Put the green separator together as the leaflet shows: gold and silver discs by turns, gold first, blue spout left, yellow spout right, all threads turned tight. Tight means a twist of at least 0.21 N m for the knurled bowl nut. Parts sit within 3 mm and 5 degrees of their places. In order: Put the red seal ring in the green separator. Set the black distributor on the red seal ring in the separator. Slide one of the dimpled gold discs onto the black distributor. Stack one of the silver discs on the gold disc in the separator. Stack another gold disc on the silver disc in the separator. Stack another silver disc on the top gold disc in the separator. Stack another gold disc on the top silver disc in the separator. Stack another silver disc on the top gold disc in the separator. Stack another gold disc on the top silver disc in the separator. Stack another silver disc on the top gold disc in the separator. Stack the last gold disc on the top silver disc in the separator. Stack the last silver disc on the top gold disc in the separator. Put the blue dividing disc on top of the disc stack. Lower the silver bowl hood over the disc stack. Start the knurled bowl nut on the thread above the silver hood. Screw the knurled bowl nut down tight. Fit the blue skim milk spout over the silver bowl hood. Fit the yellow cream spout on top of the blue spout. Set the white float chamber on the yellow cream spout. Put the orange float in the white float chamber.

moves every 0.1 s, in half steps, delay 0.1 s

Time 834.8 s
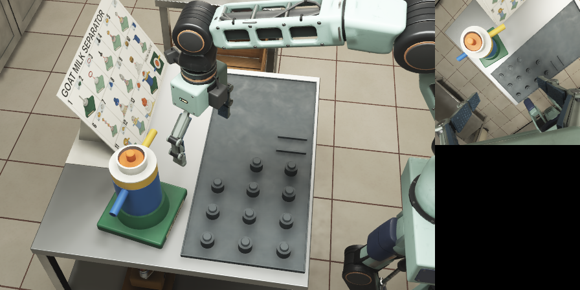C551 R488714428500600500558500582138e573632408

done
